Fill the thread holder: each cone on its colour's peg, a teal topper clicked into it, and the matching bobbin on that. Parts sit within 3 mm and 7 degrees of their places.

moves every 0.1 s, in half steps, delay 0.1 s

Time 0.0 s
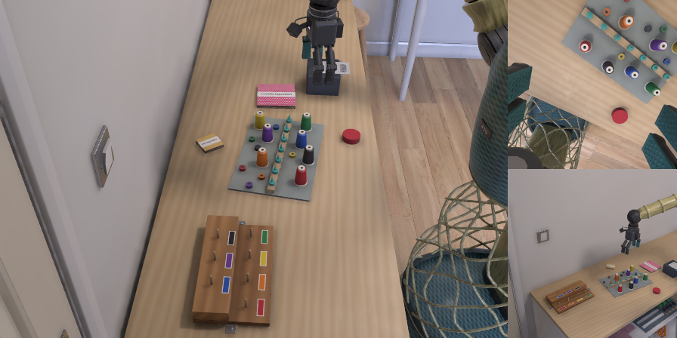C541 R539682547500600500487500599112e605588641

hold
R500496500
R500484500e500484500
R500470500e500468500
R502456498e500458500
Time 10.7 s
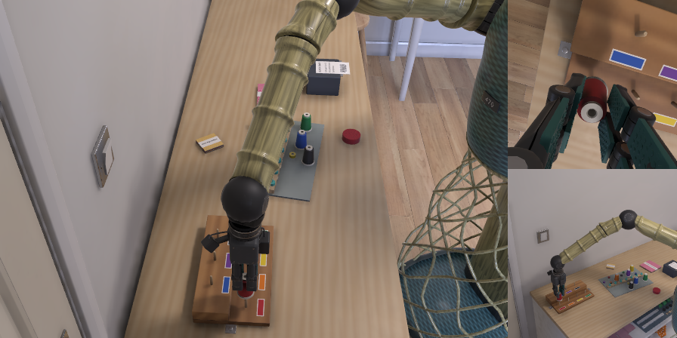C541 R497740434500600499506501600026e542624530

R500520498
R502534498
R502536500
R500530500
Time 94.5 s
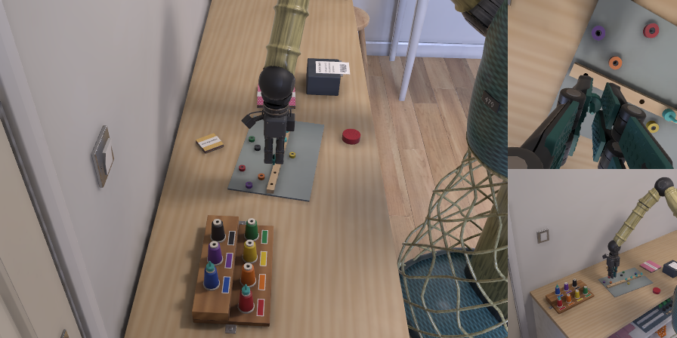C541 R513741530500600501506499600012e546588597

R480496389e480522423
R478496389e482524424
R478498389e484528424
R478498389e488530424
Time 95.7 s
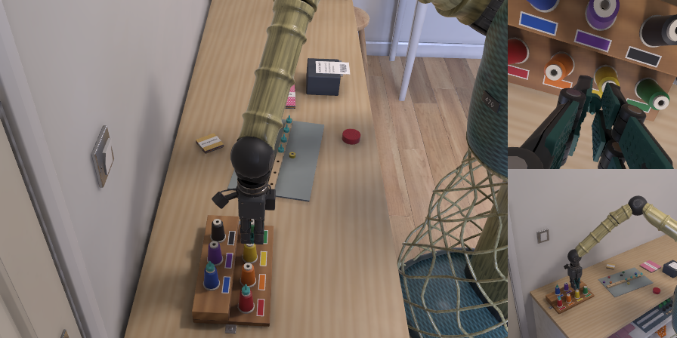C541 R500739461501600501506499600012e540608551

R488518444
R495512473
hold
hold
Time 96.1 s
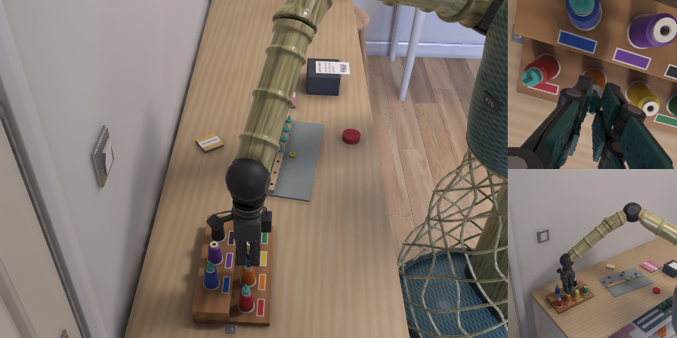C541 R498742451500600500506500600012e540615541

hold
R498500500
hold
R500502500
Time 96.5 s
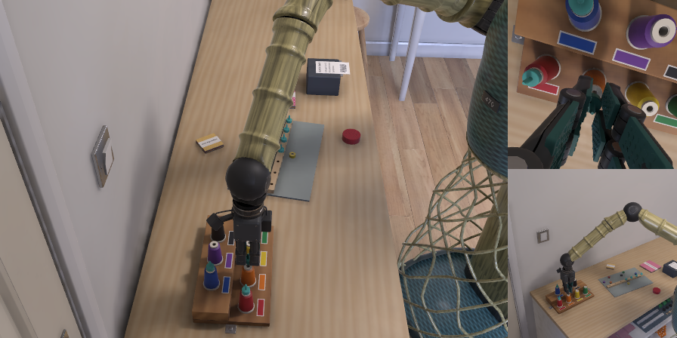C541 R498742451500600500506500600012e540615541

R500508502
R498514504
R498518502
R500520500
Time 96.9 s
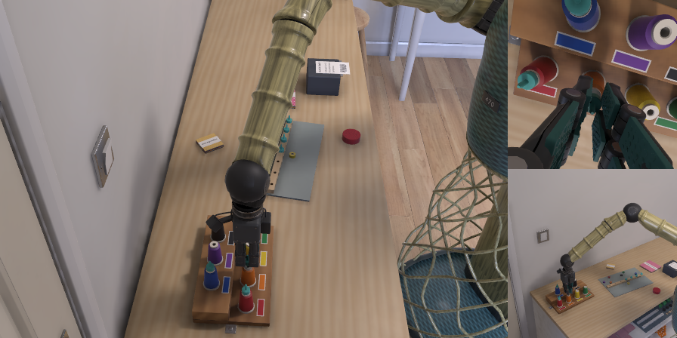C541 R498745451500600500506500600012e540617541

R502524500
R502534500
R500530500
R500530500
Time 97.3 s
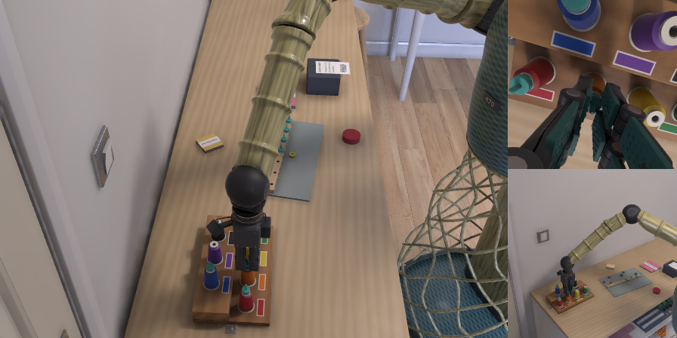C541 R498748452500600500506500600012e539618540

R500532500
R498524500e496514502
R500512500e495510506
R500502500e498502504
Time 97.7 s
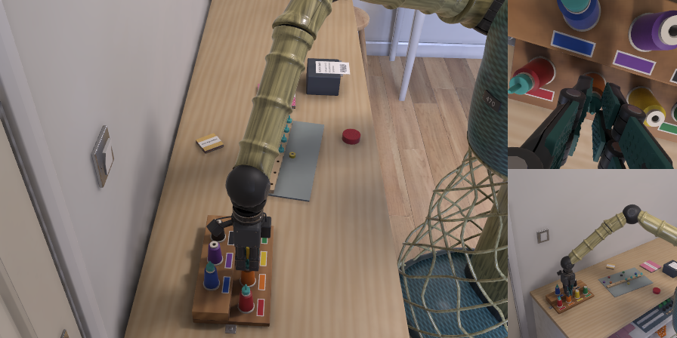C541 R498748452500600500506500600012e539619540

R500496500
R500492500
hold
R500494500
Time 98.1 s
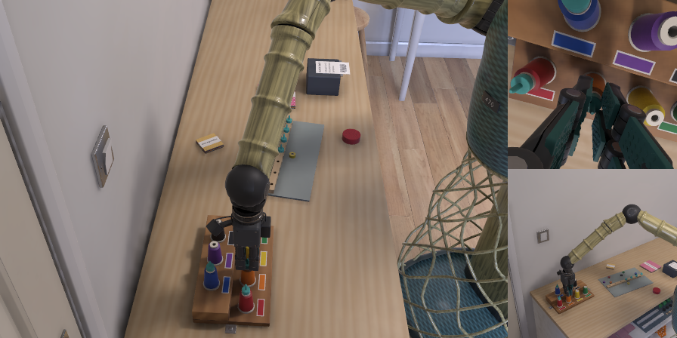C541 R498747452500600500506500600012e539618541

hold
hold
hold
R500504500
R500508500500500500514
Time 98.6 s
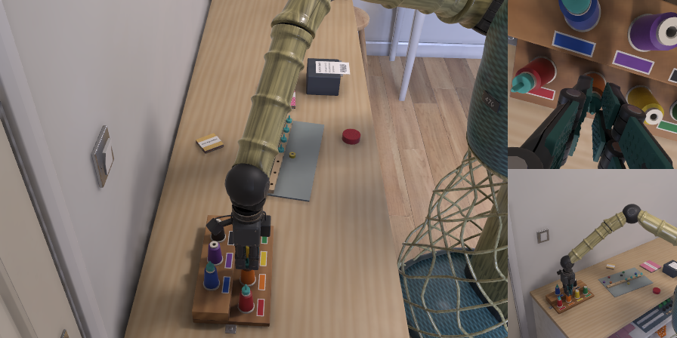C541 R498747452500600500506500600012e539618541

R500508500
hold
hold
hold
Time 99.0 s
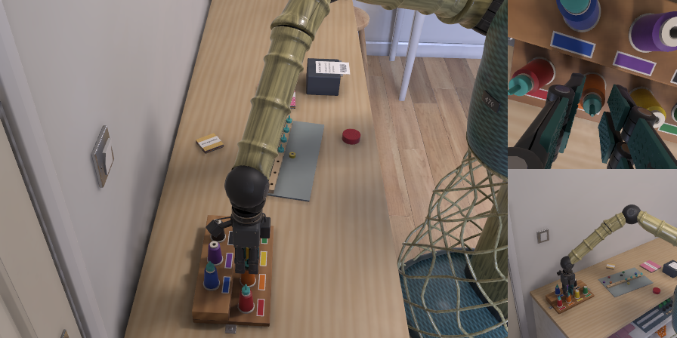C541 R498748452500600500506500600027e539619540

hold
R502474500
R503452506
R508448539
R516466576500500500503e499448564
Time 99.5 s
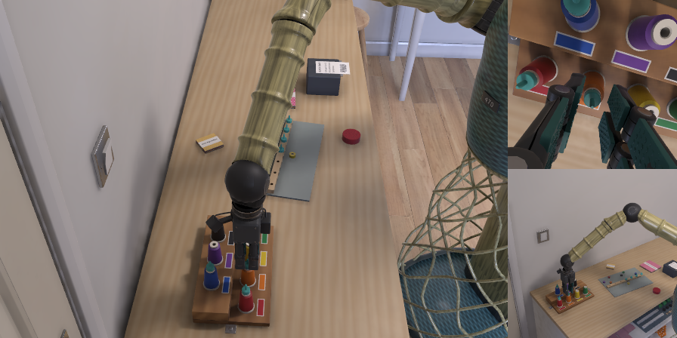C541 R498743452500600500506500600027e540615542

R519484599e495452578
R521498605e497458578
R522506607e500462574
R522510607e500468572
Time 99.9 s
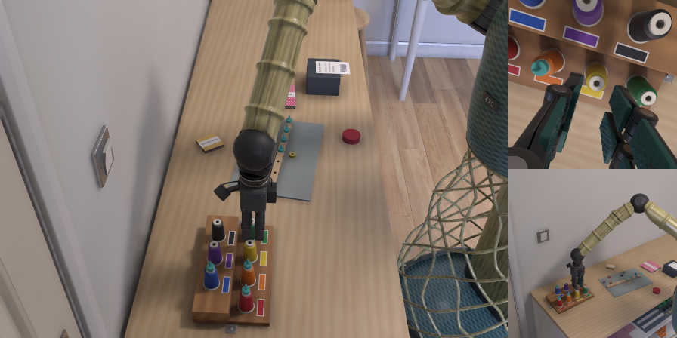C541 R502738474499600500506500600030e540602561

R520512607e502470571
R520512607e504472571
R522510607e506476571
R522510607e508476571
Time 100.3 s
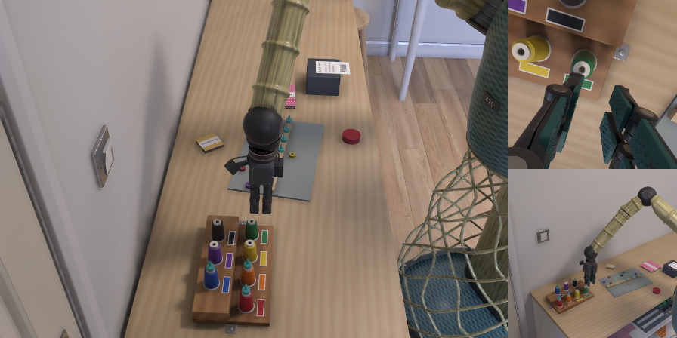C541 R507741497499600500506500600030e541595576

R522510605e509478567
R520510605e511480568
R520510607e513482568
R522512607e513484568
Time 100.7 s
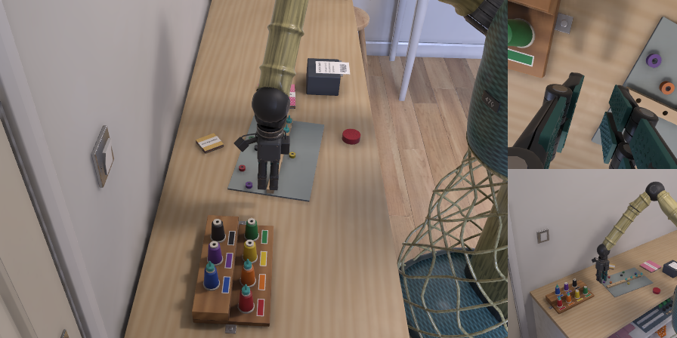C541 R511743520500600500506500600030e544591592

R522510605e515486568
R522512605e517488568
R520512605e519490566
R520512605e519492566
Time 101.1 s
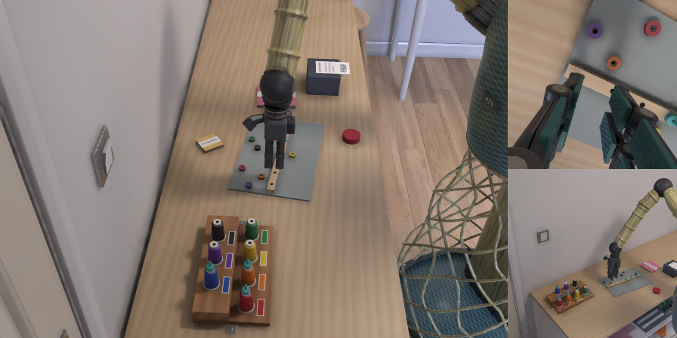C541 R515745540500600500506500600030e546588603

R521514601e519494564
R520518595e516498556
R514522574e510502539
R511524549e502508520
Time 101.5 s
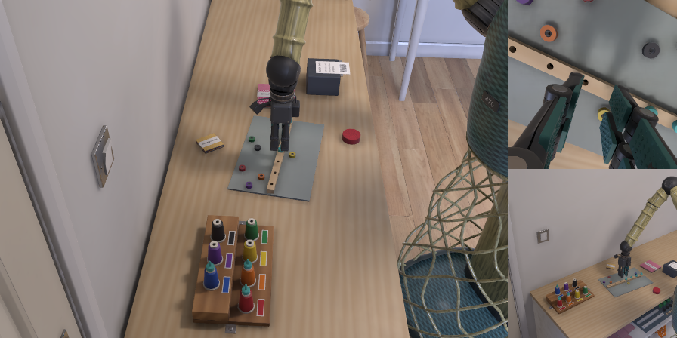C541 R520749565500600499506501600030e551587620

R505516525e497506506
R501504506
hold
hold
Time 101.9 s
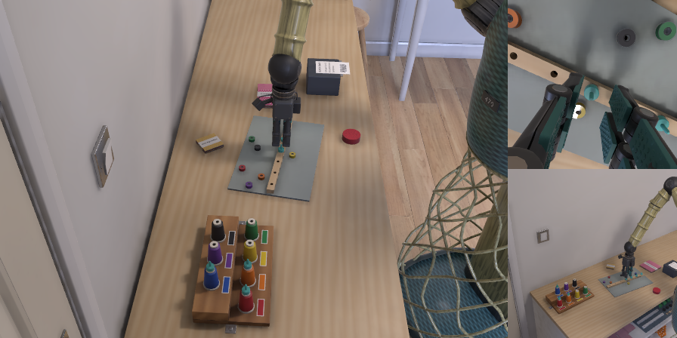C541 R521752570500600500506500600030e550588621

R500514498
R502528498
R502532498
R500528500
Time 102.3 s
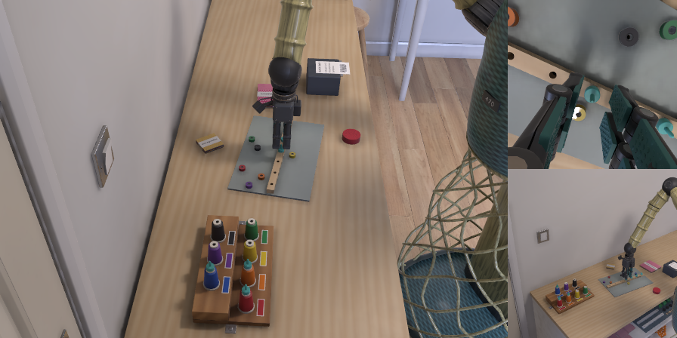C541 R521756569500600500506500600030e548590617

R500520500
R500512500e493510493
Re498504500
R502502500
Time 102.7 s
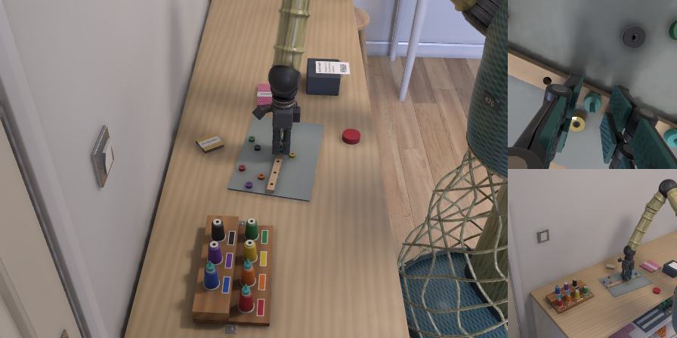C541 R521759569500600500506500600030e546592615

R502500500500500500470
hold
hold
hold
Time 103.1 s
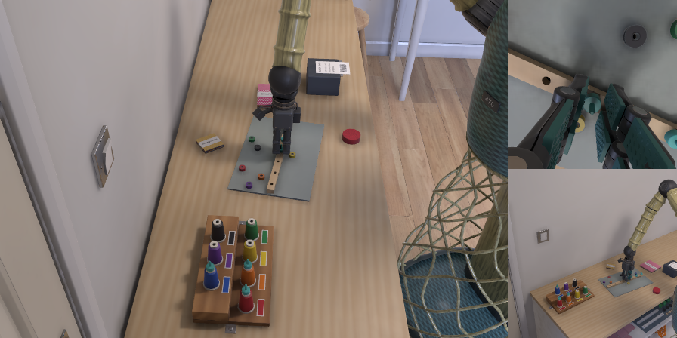C541 R521760569500600500506500600013e546593615

hold
hold
R500474498
R499448494e527472529
R493432475e529470527
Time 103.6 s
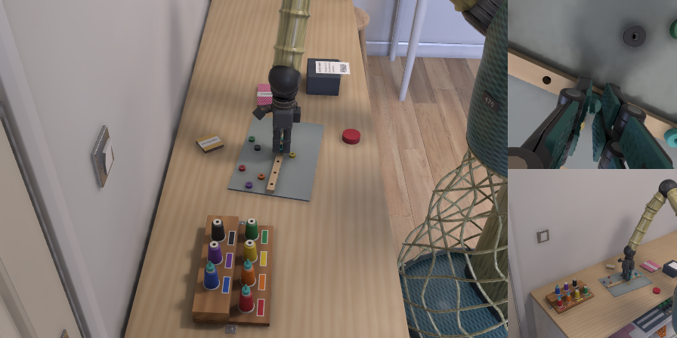C541 R521756569500600500506500600013e549589618

R483432452e519476508
R470446424e502488480
R462466405e485504458
R459478399e478512445
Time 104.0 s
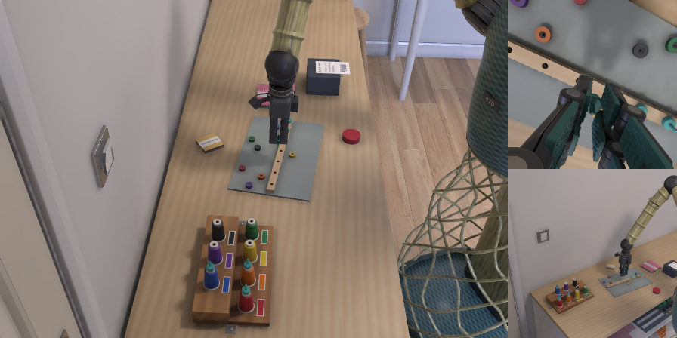C541 R517744557500600500506500600013e550586614

R461480399e478512441
R461480399e479516439
R461482397e479518439
R459484397e479520437
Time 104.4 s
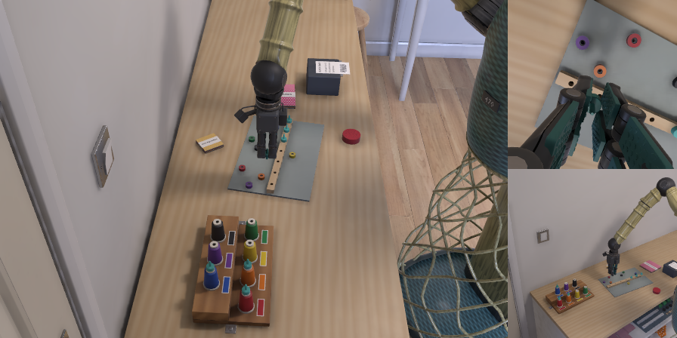C541 R509740538500600501506499600013e546588604

R459484399e481520436
R461482399e483522436
R461482397e483524434
R461484399e485526432
